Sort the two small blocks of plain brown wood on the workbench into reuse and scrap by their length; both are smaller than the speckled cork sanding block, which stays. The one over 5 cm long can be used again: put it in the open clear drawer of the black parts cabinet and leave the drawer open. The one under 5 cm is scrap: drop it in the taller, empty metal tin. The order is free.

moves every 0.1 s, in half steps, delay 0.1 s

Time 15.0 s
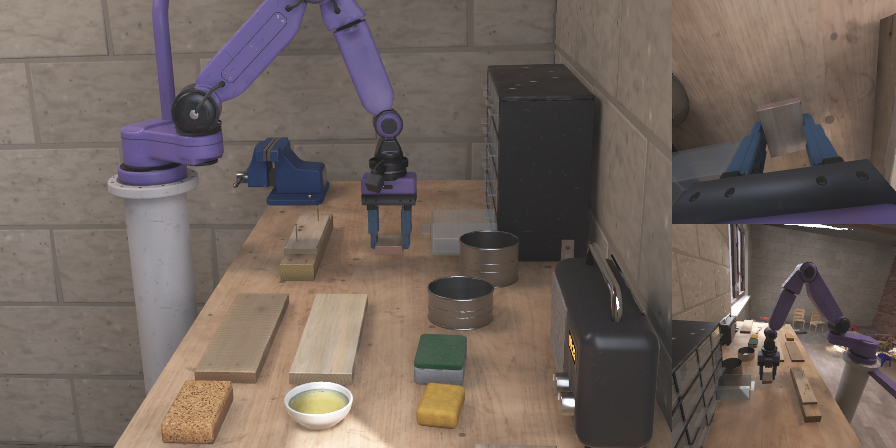C517 R520630633500600500401500515047e489513631

R551434528
R571460539500498500500
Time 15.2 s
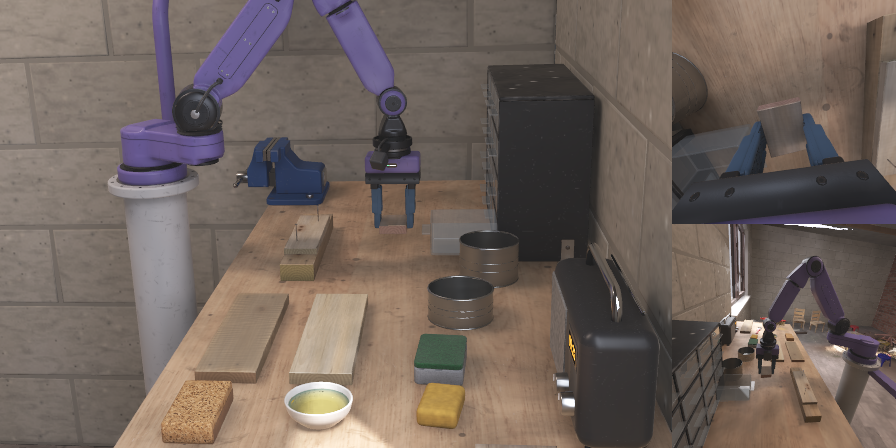C517 R523621634500600500401500514047e484509632

R581486543
R585502536500498500500
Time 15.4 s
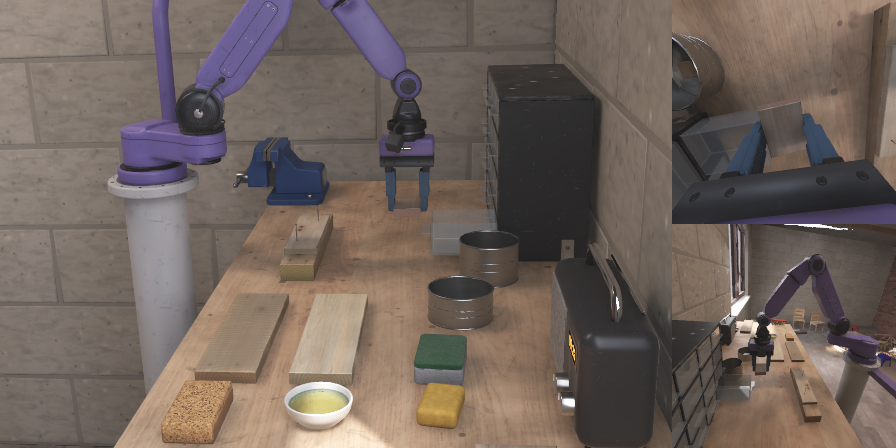C517 R531616638500600500401500513047e485509635

R584508526
R569508515
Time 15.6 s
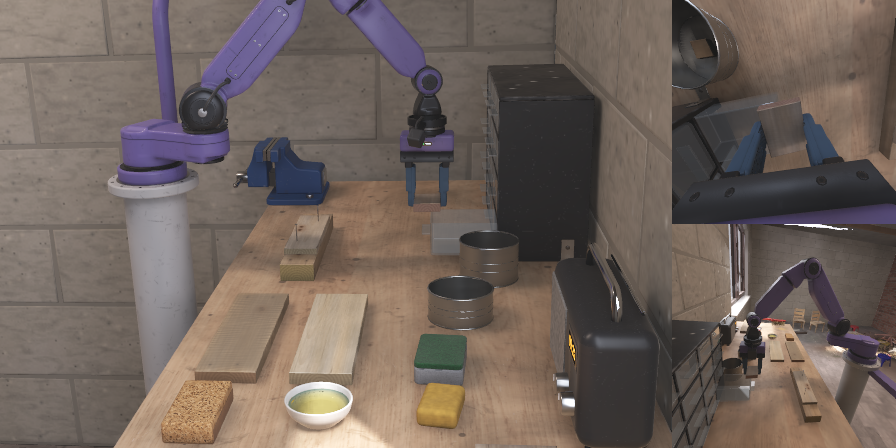C517 R540616642499600500401499513047e491513638

R552508506499498499500
R528504500
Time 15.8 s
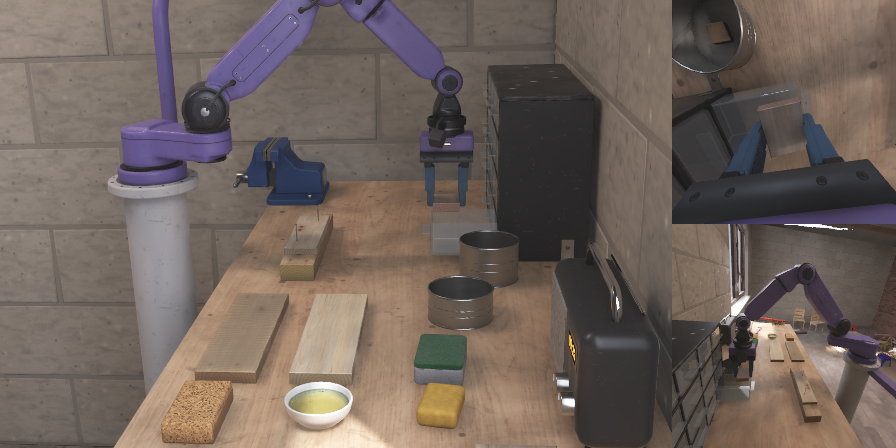C517 R549617644499600500401499512047e498519640

hold
R501500499501500499500
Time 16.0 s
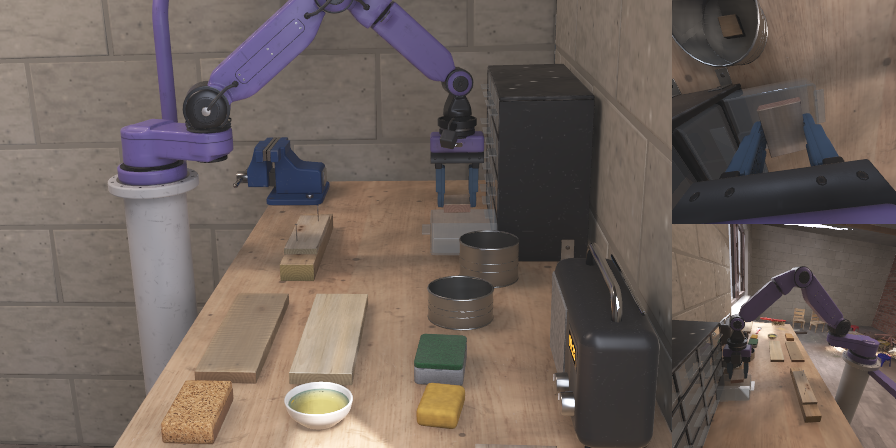C517 R552618644500600499401500512047e498520640

hold
hold
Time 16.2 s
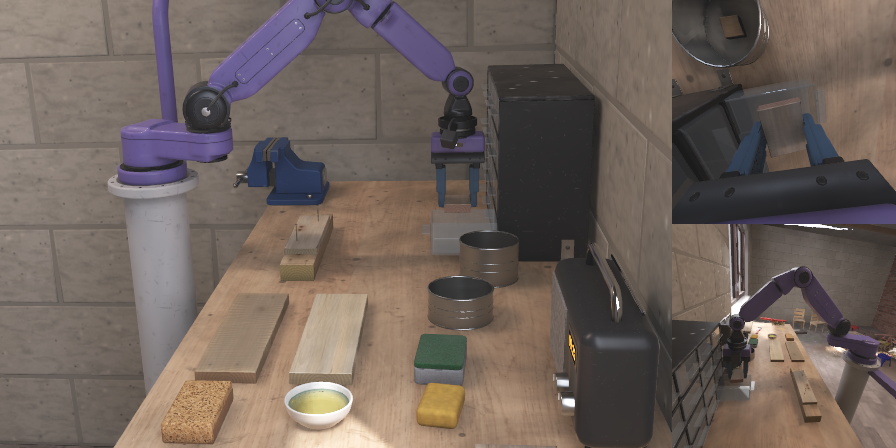C517 R552618644500600500401500512047e498519639

R500518503
R500538503
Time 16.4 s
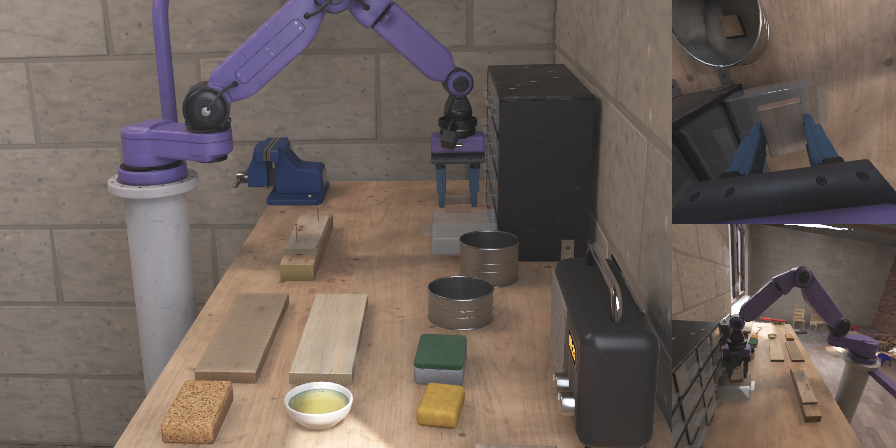C517 R552618644500600500401500512047e498519639

R500550503
R500554500
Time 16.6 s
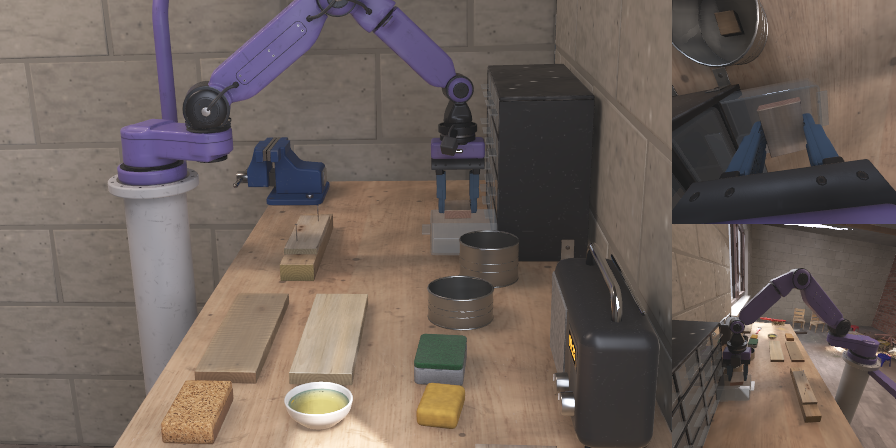C517 R552623644500600500401500512047e501523640

R500550500
R500542500
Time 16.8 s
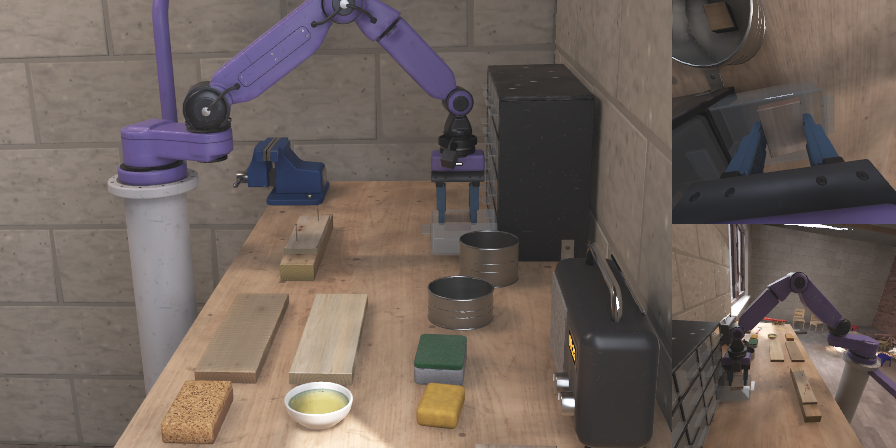C517 R552628644500600500401500512047e502525640

R500532500
R500522500
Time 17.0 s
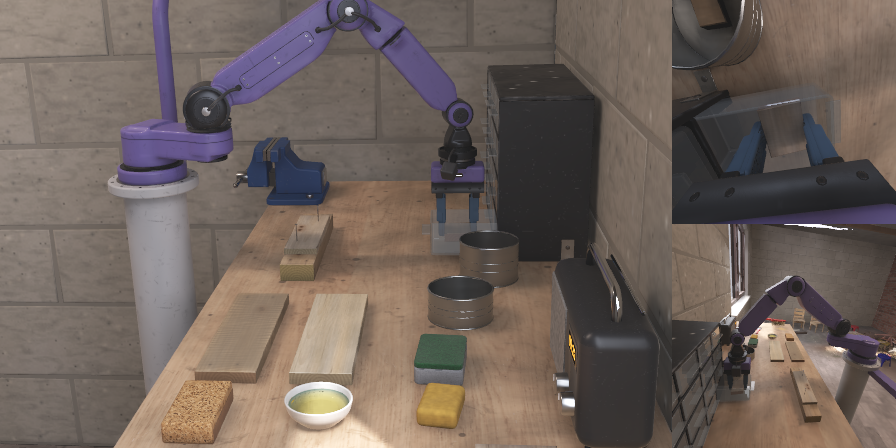C517 R552633644500600500401500512047e504528640

R500514500
R500508500500500500510
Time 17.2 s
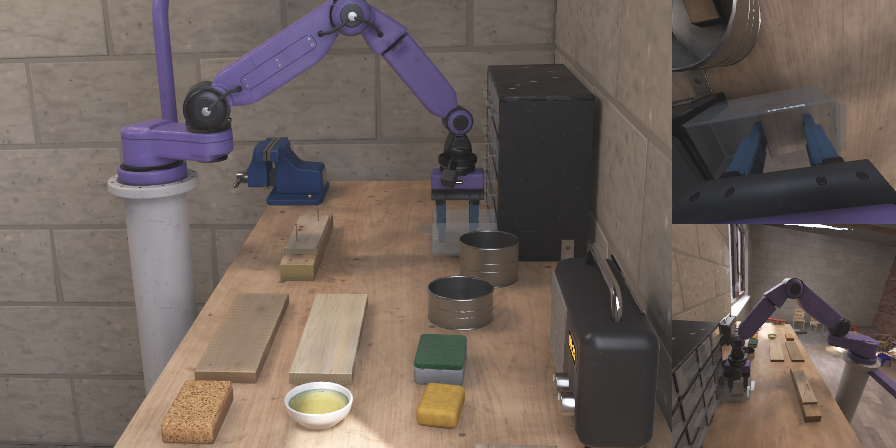C517 R552635644500600500401500512047e505529640

R500502500500500500506
R500498500
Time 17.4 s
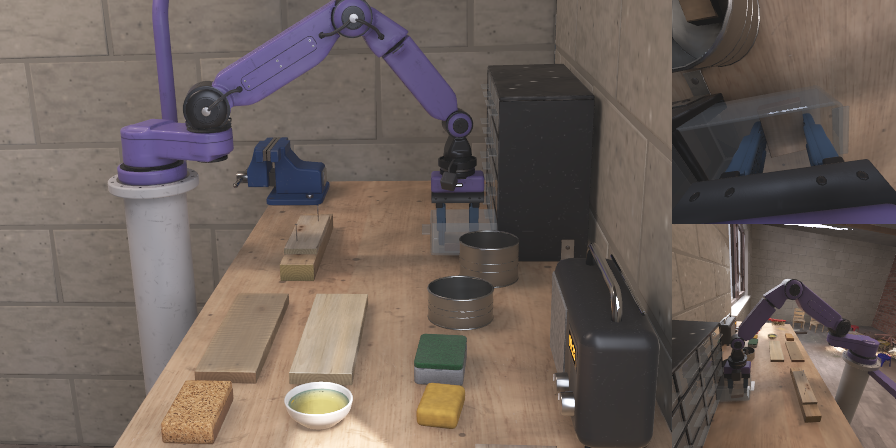C517 R552636644500600500401500512047e505530640

R500496500
hold
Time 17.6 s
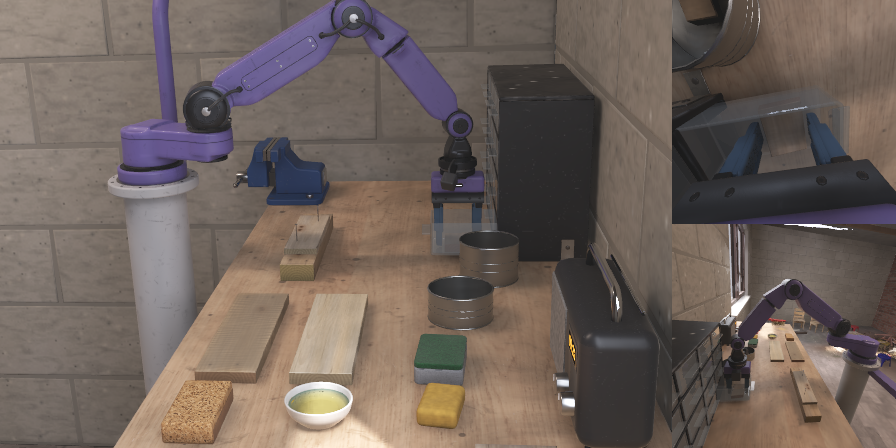C517 R552636644500600500401500512057e505530640

hold
hold
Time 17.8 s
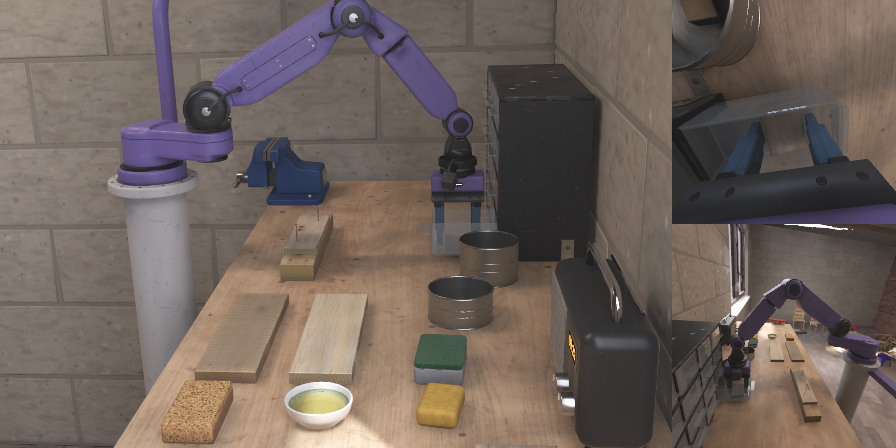C517 R552636644500600500401500512053e505530640

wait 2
R500478500
R500454500
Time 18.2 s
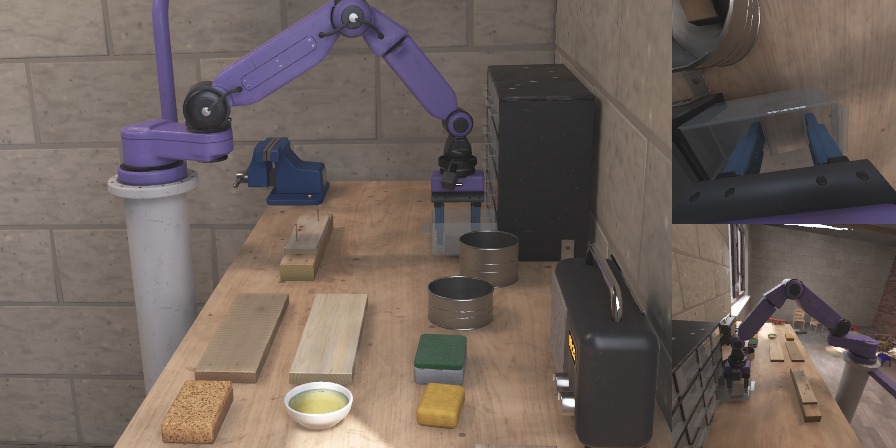C517 R552635644500600500401500512053e504529640

R500434500
R497420500
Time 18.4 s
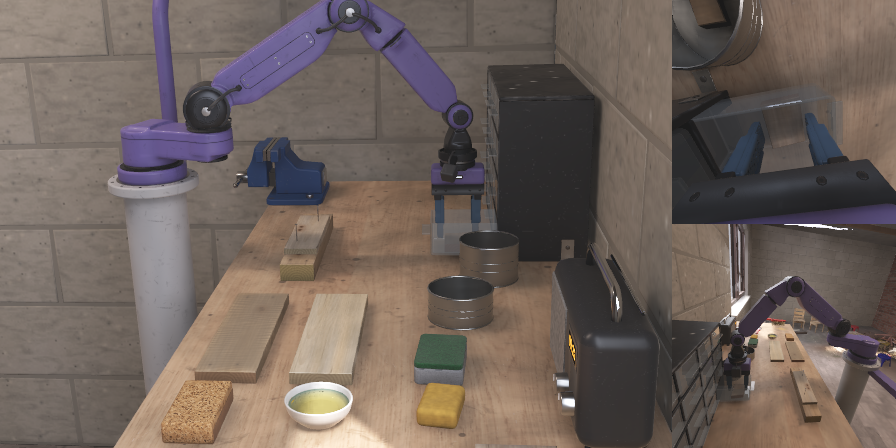C517 R552629644500600500401500512053e502524640

R486412500
R472414503500500500540
